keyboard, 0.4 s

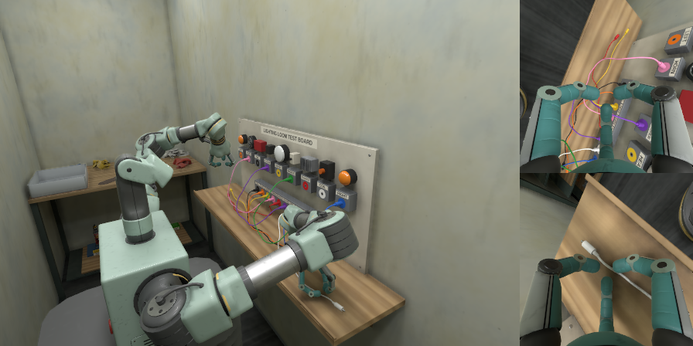R 172 621 710, 34 81 -48, -47 59 66, 22, tips 0 -19 133, 16 9 133, -16 10 132. L -176 357 1241, 1 81 58, 1 -58 81, 23, tips 0 19 133, 16 -10 132, -17 -10 133. Base. Camera 640, -1 31 95, 100 4 0

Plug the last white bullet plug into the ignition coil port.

R> d1 s2 x1 L> s1
